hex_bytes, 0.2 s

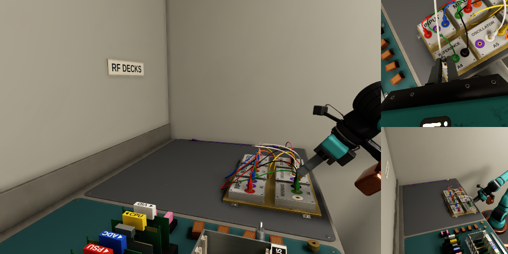R 291 233 594, -48 78 41, 64 -1 77, 12. Base. Camera 342, 0 19 98, 100 1 0

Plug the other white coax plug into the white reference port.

74D7FC8E67F680F7FBFFF800800800
